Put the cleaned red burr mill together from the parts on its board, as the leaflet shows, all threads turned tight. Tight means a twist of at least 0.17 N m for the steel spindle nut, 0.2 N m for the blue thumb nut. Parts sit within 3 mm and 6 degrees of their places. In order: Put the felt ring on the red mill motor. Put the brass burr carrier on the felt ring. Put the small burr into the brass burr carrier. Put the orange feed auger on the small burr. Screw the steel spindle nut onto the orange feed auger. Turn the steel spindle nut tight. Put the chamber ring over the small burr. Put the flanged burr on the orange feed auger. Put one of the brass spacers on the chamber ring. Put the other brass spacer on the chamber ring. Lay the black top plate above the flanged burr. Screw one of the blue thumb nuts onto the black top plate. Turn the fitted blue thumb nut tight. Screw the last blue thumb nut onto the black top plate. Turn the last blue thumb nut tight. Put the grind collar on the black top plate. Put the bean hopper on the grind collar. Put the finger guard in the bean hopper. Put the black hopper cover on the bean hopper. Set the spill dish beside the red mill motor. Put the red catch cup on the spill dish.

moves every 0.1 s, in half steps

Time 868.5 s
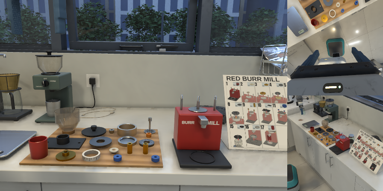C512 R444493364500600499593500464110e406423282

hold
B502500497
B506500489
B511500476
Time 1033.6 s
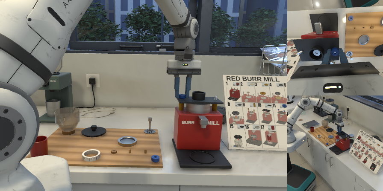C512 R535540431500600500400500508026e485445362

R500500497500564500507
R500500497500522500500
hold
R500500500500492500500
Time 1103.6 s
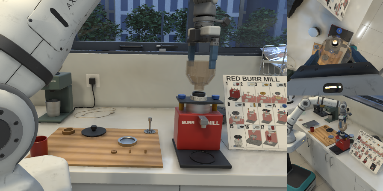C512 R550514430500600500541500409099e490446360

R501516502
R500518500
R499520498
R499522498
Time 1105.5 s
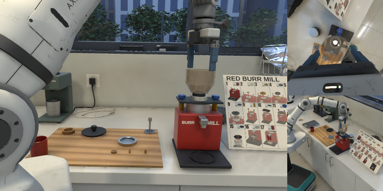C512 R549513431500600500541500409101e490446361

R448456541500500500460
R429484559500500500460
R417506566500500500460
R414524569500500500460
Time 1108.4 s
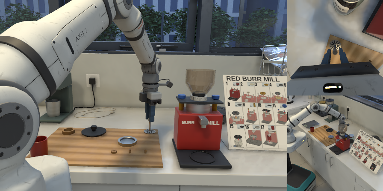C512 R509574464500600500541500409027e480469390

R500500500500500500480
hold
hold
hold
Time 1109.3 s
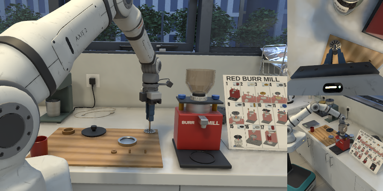C512 R509573464500600500541500409015e479468390

R500466500
R500462500
R500474500
hold
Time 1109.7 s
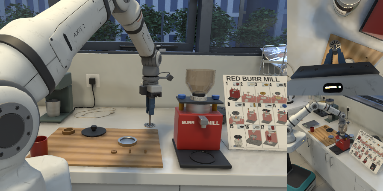C512 R509566464500600501541501409015e479465388

hold
R503472498
R506442495
R511414491
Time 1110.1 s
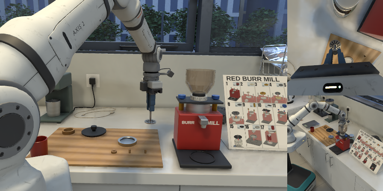C512 R509560464500600501541501409015e478462386

R513402490
R513396490
R511396488
R513396490
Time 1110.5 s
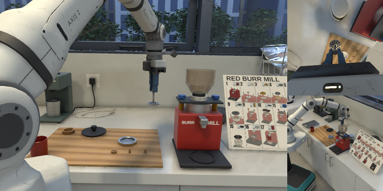C512 R512538462500600501541501409015e477455379

R514396489
R514396489
R514398486
R524404478
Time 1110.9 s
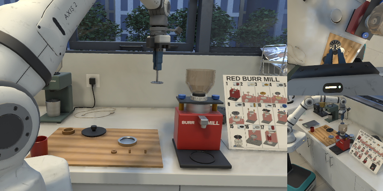C512 R515516459500600501541501409015e477451375

R538414470
R556434455
R569454442
R577466436
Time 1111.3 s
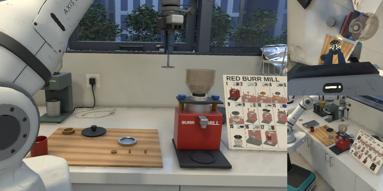C512 R526501450500600501541501409015e481447369

R580474436
R580484436
R577494436
R564500446499500498500
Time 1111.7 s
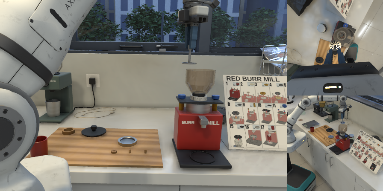C512 R543497436499600501541501409015e488446362

R546504461
R523506481
R508502494
hold
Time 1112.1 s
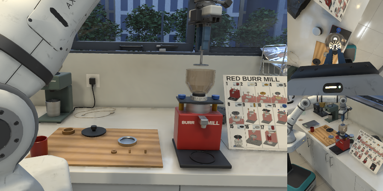C512 R550498430500600500541500409015e490446360

hold
hold
R500520500
R501540502
R501548502
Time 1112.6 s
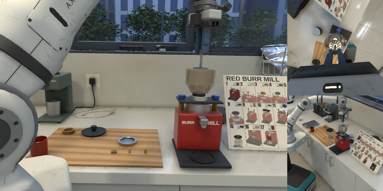C512 R550503431500600500541500409015e490446360

R500548500
R499550498
R500550500
R500546500
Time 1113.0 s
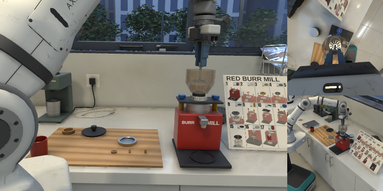C512 R550514431500600500541500409015e490446361

R500540500
R499530498
R500522500
R500510500
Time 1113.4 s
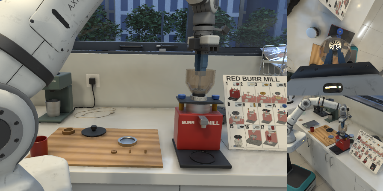C512 R550521431500600500541500409015e491447361

hold
hold
R500502500500500500510
R500502500500500500509
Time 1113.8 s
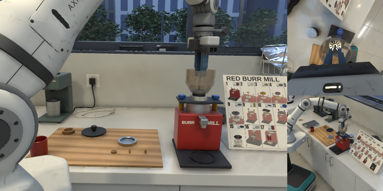C512 R550521431500600500541500409022e491447361

hold
hold
R499498498
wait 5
R500472500
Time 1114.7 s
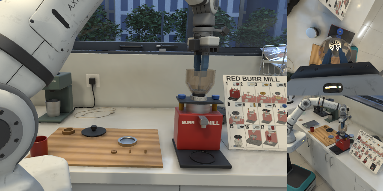C512 R550521431500600500541500409024e491447361

R496448501500500500511
R472442507
R446452515
R421474522
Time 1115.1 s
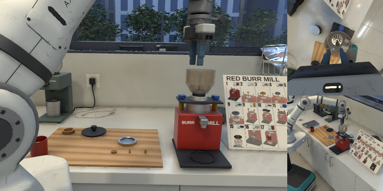C512 R544510432500600500541500409035e487444360

R406496526
R402516527
R404530528
R410546525
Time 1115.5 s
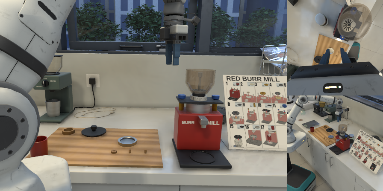C512 R524513438501600500541500409035e477440360

R416558523
R424568520
R429574520
R431578519
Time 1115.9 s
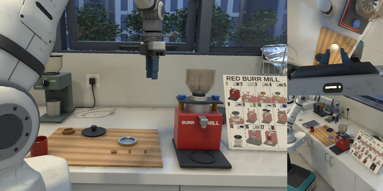C512 R507527443501600500541500409035e471440363

R433578518
R433576518
R433578518
R431578519
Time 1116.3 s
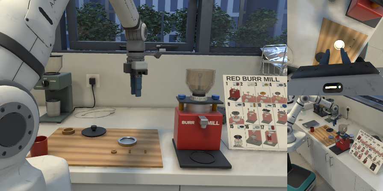C512 R492545447501600500541500409035e467443369

R431576519
R427570520
R419564521
R413556523
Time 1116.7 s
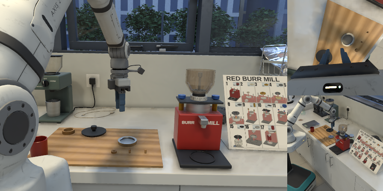C512 R476560451501600500541500409035e461448377

R410548525
R408538525
R409530524
R422522521
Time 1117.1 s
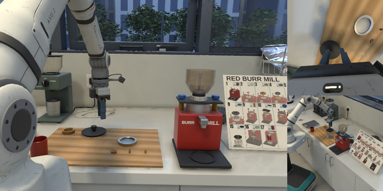C512 R456569457501600500541500409035e452454384

R443516515
R469506507
R490500503
hold
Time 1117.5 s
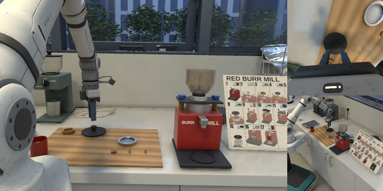C512 R448571459501600500541500409035e448456386

hold
R504518499
R506534498
R506540498
